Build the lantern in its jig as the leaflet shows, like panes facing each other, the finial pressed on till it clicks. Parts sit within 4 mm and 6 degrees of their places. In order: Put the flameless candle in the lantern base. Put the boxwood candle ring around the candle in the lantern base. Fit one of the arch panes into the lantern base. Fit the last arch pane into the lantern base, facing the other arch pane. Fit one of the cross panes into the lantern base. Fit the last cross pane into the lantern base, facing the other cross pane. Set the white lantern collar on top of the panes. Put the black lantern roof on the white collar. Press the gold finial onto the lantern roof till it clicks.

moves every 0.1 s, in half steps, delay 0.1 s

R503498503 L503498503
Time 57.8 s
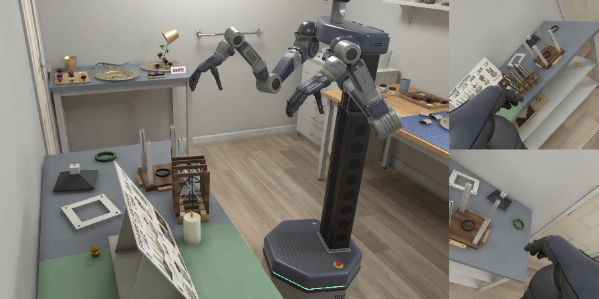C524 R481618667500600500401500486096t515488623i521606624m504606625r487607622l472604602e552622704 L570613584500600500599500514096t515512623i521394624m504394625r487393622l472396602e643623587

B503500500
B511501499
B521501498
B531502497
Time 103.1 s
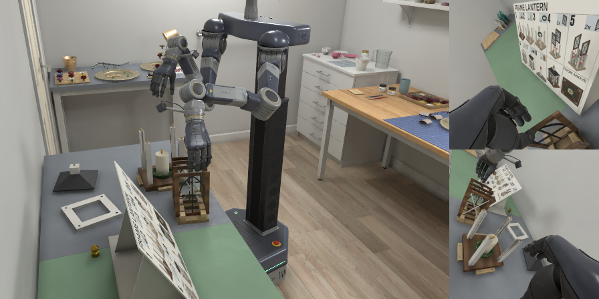C524 R439625665493598480467479408096t515490624i521604625m504604625r488604622l473601604e476649714 L476645539500600503481497598013t515467624i521440625m504439625r488439622l472436610e537613602

hold
hold
L500512504499500503500
L498526505
L500530504
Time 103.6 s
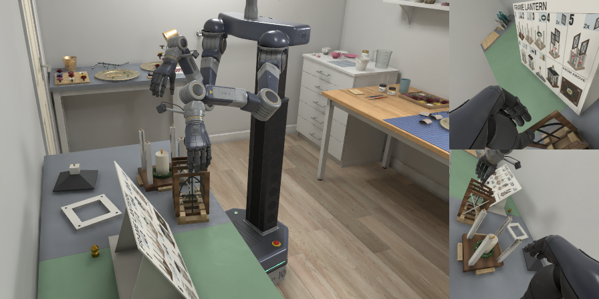C524 R439625666494598480467479408096t515490624i521604625m504604625r488604622l473601604e476649714 L475648539499600503481497598013t515467624i521440625m504439625r488439622l472436610e538615603

L499524503
L502512504
L502502504
hold
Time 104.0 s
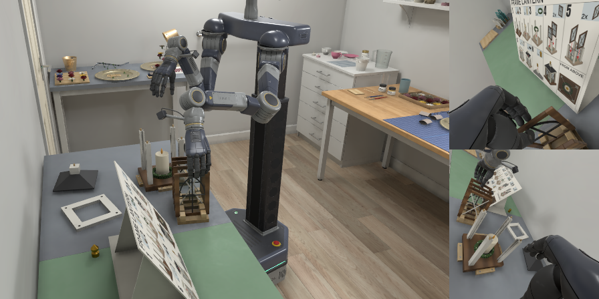C524 R439625666494598480467479408096t515490624i521604625m504604625r488604622l473601604e476649714 L475652539499600503481497598013t515467624i521440625m504439625r488439622l472436610e538617604

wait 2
Lt500494500i501503500m500505499
Lt501493500i500505499m500506498
Lt501492499i500505499m500506498
Lt501494499i500506499m500506498
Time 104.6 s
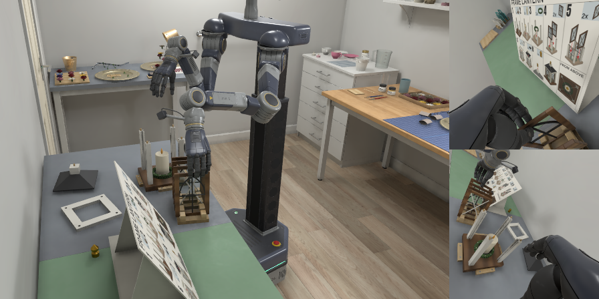C524 R439625665494598480467479408096t515490624i521604625m504604625r488604622l473601604e476649714 L475652539499600503481497598003t515462624i521444625m504444624r488439622l472436610e538617604

Lt501491498i500506499m500506498
Lt501488497i500507498m501507497
Lt501486495i499507497m501507496
Lt501485495i499507497
hold
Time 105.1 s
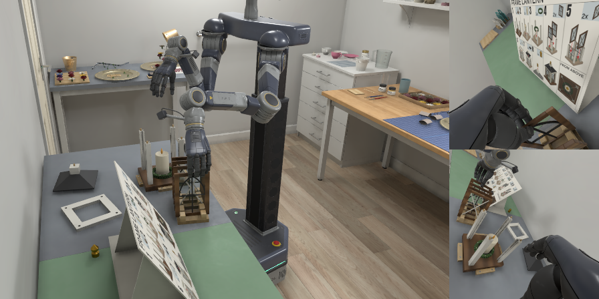C524 R439625665494598480467479408096t515490624i521604625m504604625r488604622l473601604e476649714 L475652539499600503481497598000t515460624i521445625m504445624r488439622l472436610e538617604

Lt500484494
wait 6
L501478502
L501460502
L501450502
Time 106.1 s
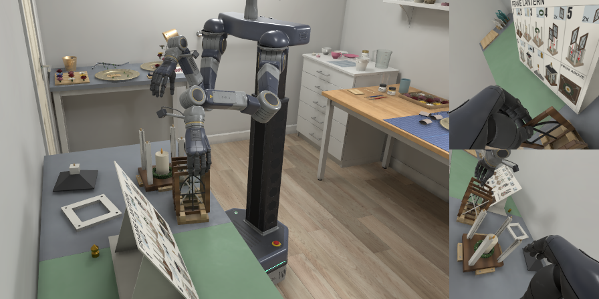C524 R439625665494598480467479408096t515490624i521604625m504604625r488604622l473601604e476649714 L475648539499600503481497598000t515460624i521445625m504445624r488439622l472436610e537615603

L501452502
L502470504
L502488504
hold
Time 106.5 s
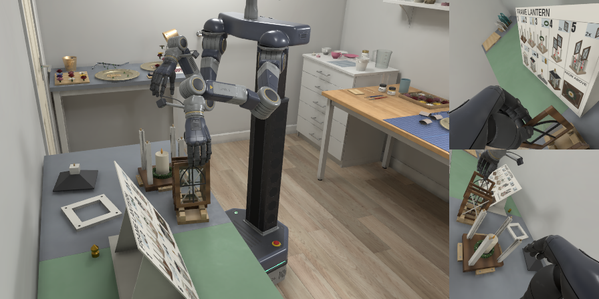C524 R439625666493598480467479408096t515490624i521604625m504604625r488604622l473601604e476649714 L475641539499600503481497598000t515460624i521445625m504446624r488439622l472436610e537612602

hold
L502464504500512500500e506480493
Re505498496 L500428504500524500500e512464488
L500402504500530500500e510454487
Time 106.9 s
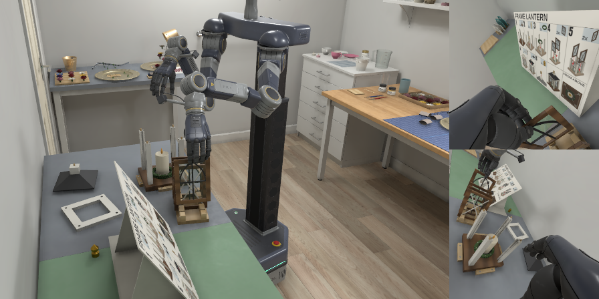C524 R439625665494598480467479408096t515490624i521604625m504604625r488604622l473601604e476649714 L475634539499600503490497599000t515460624i521445625m504446624r488439622l472436610e538608601

L498394510501536502500e505450487
L490390517501538502500e501448491
L482394525498538501500e493450494
L473400538498538501500e488450497
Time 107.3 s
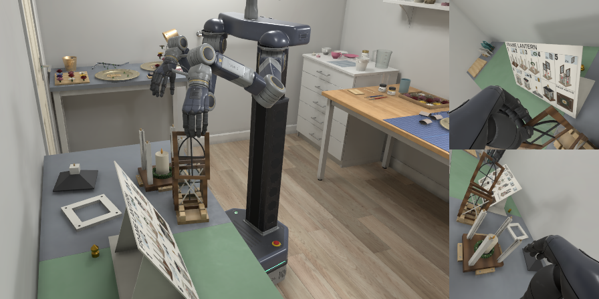C524 R439625665493598480467479408096t515490624i521604625m504604625r488604622l473601604e476649714 L473611541499600503518497598000t515460624i521445625m504446624r488439622l472436610e539597599

L463410551501538502500e480454500
L454426565501536502500e475464502
L446446576500536500500e472476506
L438466583500538500500
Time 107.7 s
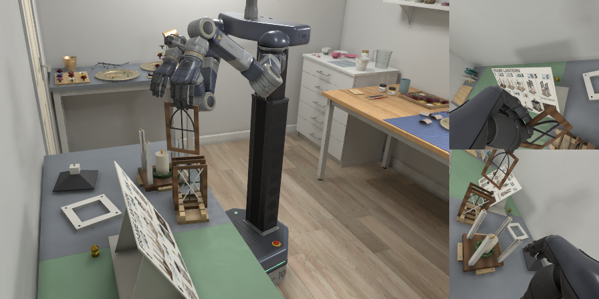C524 R439625666493598480467479408096t515490624i521604625m504604625r488604622l473601604e476649714 L463595554500600503545497589000t515460624i521445625m504446624r488439622l472436610e535589599

L436482589501538502500
L436492589501538502500
L434498589501538502500
L434500589501536502500e464502511
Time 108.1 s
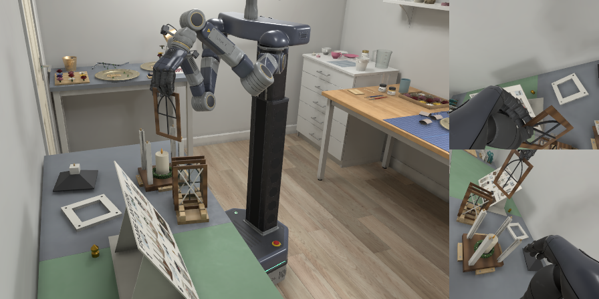C524 R439625666494598480467479408096t515490624i521604625m504604625r488604622l473601604e477649714 L449593573500600503569498573000t515460624i521445625m504446624r488439622l472436610e527590601

L434500589500536500500
L434500589498538501500
L434506589501538502500
L441516584501536502500
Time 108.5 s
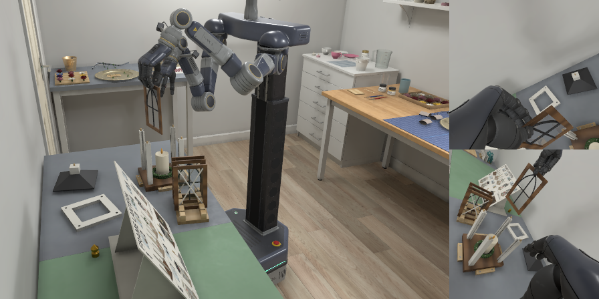C524 R439625666493598480467479408096t515490624i521604625m504604625r488604622l473601604e476649713 L434594592500600503586498550000t515460624i521445625m504446624r488439622l472436610e517591605

L447524575501532502500
L464532553501524502500e481516511
L482538529500516500500e495520504
L496524511500508500500
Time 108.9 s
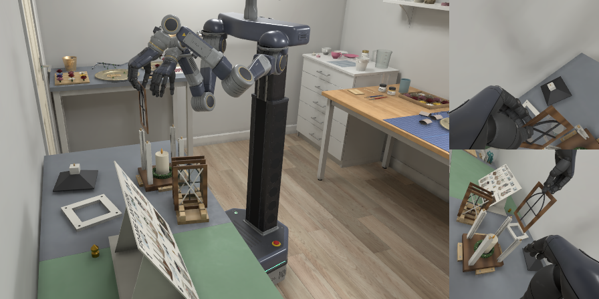C524 R439625666494598480467479408096t515490624i521604625m504604625r488604622l473601604e476649714 L425601604501600503594498533000t515460624i521445625m504446624r488439622l472436610e513595607

L500506504501504502500
hold
hold
L503514501
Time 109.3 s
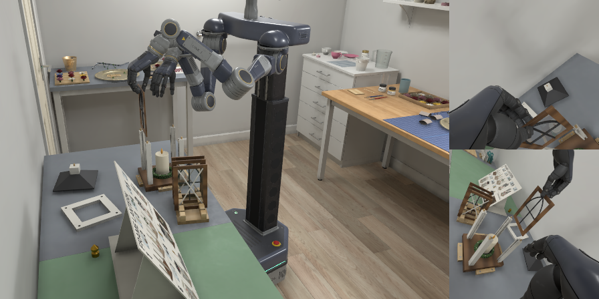C524 R439625666494598480467479408096t515490624i521604625m504604625r488604622l473601604e477649714 L425602604500600503595499531000t515460624i521445625m504446624r488439622l472436610e513596607

L503526501
L503524501
L503512503
L502510504
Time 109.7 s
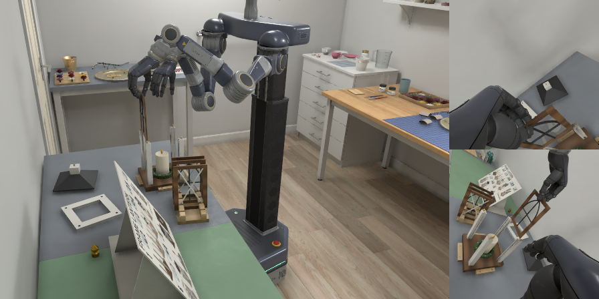C524 R439625665494598480467479408096t515490624i521604625m504604625r488604622l473601604e477649714 L425607604500600504595499531000t515460624i521445625m504446624r488439622l472436610e514600607

L502508504
L502504504
hold
hold
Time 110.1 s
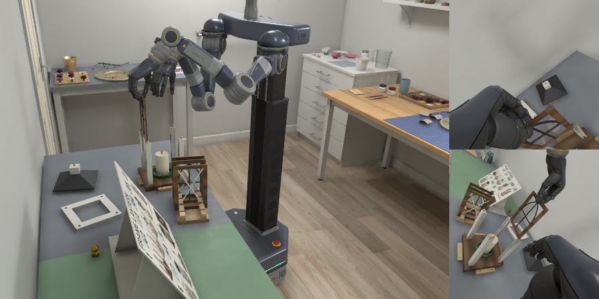C524 R439625666494598480467479408096t515490624i521604625m504604625r488604622l473601604e477649714 L425608604500600504595499531000t515460624i521445625m504446624r488439622l472436610e514601607

hold
L502522504
L502546504498500501500
L503560503
L503564503
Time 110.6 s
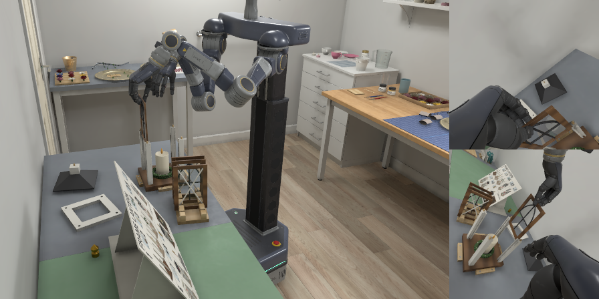C524 R439625666494598480467479408096t515490624i521604625m504604625r488604622l473601604e477649714 L425615604500600503595499531000t515460624i521445625m504446624r488439622l472436610e516607608

L502574504e519544505
L502580504e520544507
L502584504e519546509
L502582504
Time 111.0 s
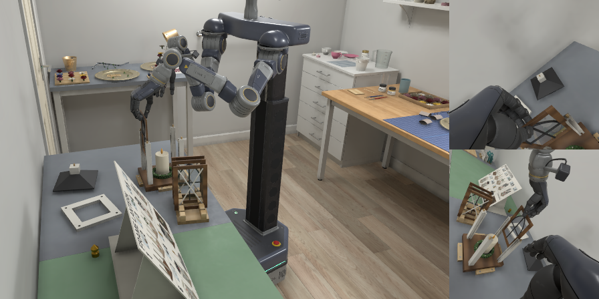C524 R439625666494598480467479408096t515490624i521604625m504604625r488604622l473601604e477649714 L426632604500600503595499531000t515460624i521445625m504446624r488439622l472436610e521617609

L501570502
L501556502
L502542504
L502528504
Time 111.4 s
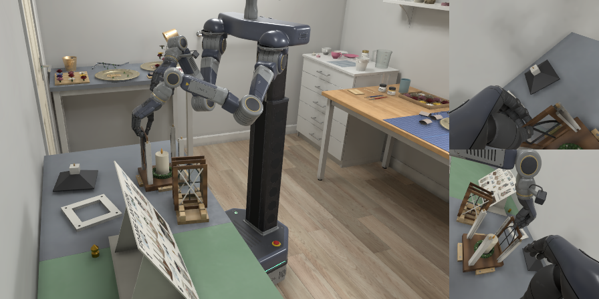C524 R439625666494598480467479408096t515490624i521604625m504604625r488604622l473601604e476649714 L426647604500600503595499531000t515460624i521445625m504446624r488439622l472436610e524625612

L502512504
hold
hold
L501498502t499497499i500504499m500504499
Lt500499500i500502500m500501500
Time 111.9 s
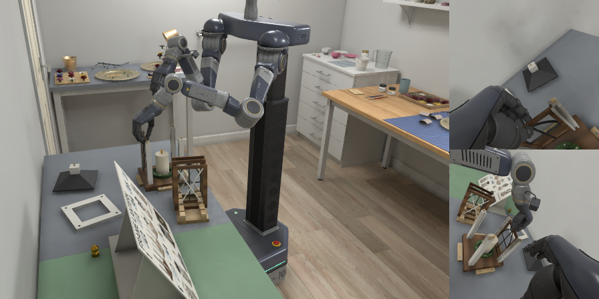C524 R439625666494598480467479408096t515490624i521604625m504604625r488604622l473601604e476649714 L426649604500600503595499531002t515462625i521445625m504445624r488439622l472436610e524626612

Lt500501500i500499500m500499500r500499500l500499500
Lt500501500i500498500m500498500r500497500l500497500
Lt500502499i500496499m500496499r500496500l500496500
Lt500504500i500495500m500496500r500495500l500495500
Lt500507500i500494500m500494501
Lt500506500r500500499l500501500
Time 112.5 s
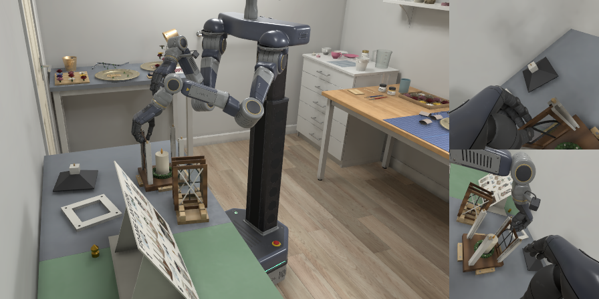C524 R439625666494598480467479408096t515490624i521604625m504604625r488604622l473601604e476649714 L426649604500600503595499531009t515465625i521440625m504441624r488434622l472432610e524626612

Lr500503500l500503500
hold
hold
Lm500499500
